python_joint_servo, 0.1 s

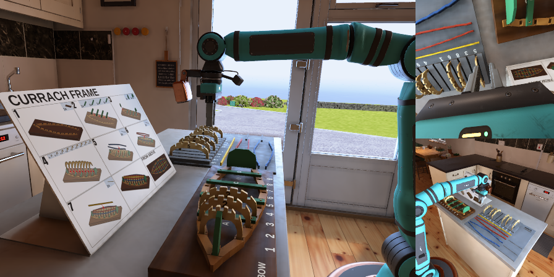R joints 4 4 89 1 87 -1, 701 -38 154, 0 1 -100, 5 100 1, 21. Camera 573 828 309, 15 -96 -23, -99 -16 3
arm.servo_j([0.063, 0.073, 1.550, 0.011, 1.518, -0.014])
arm.gripper.move(0.021)

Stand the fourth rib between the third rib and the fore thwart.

arm.servo_j([0.158, 0.115, 1.517, 0.003, 1.508, -0.109])
